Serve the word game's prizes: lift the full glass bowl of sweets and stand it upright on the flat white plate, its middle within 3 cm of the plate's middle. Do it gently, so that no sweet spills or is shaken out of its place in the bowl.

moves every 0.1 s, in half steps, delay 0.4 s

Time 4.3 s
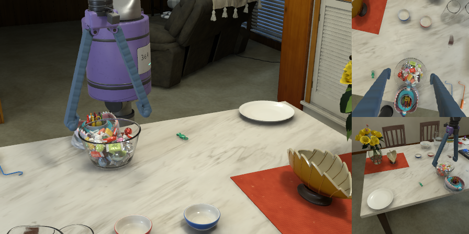C523 R453635548500600500410500457190e448459631

R500510500
hold
hold
R497498501
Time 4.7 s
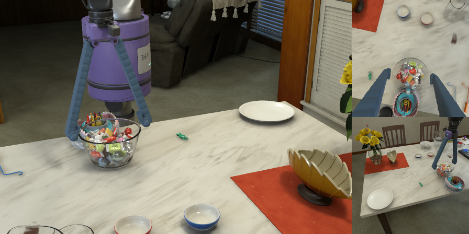C523 R452642548500600500410500457190e448463628

hold
hold
hold
R500496500500500500484
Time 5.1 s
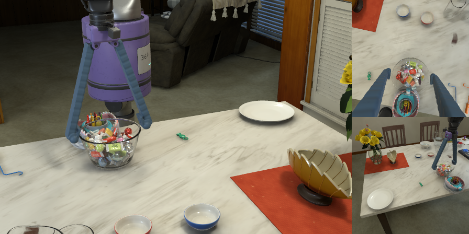C523 R453643547500600500410500457190e448464627

hold
hold
R499498502
hold
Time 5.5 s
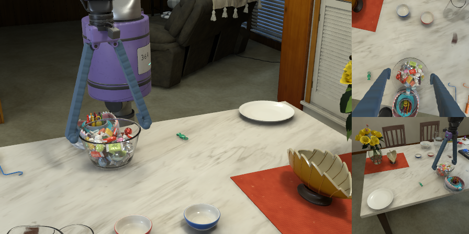C523 R452643547500600500410500457190e448464627

hold
R499498502500500500490
R499498502500500500490
R499498502500500500490
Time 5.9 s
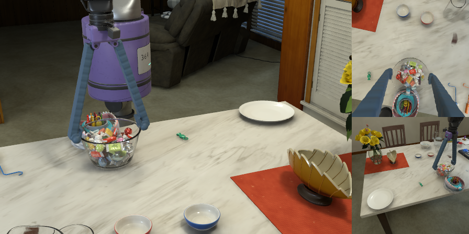C523 R452643547500600500410500457175e448464627

hold
hold
hold
R499494502
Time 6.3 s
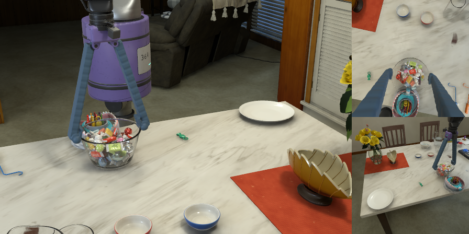C523 R452643547500600500410500457174e448464627

R499490502
R499480502
R498468499
R501454498
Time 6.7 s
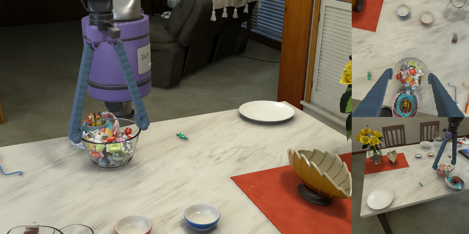C523 R452643547500600500410500457174e448464627

R502444501
R506448505
R512458508
R517472511
